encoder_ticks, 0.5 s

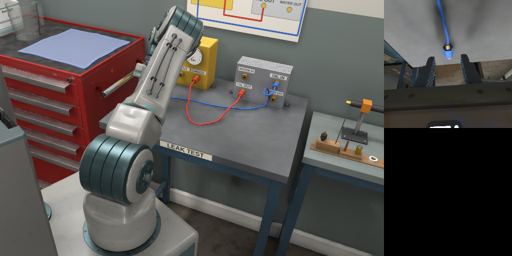R joints -24 61 35 67 -14 87 -145, 432 397 57, -50 -17 -85, 34 -94 -1, 42. Torso joints 520. Base. Camera -205 -432 654, 61 56 -56, 71 -71 5
1774,2737,2451,2810,1889,3043,400,42,520,0,0,2048

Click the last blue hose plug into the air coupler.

1785,2740,2449,2897,1882,2958,412,42,520,0,0,2048
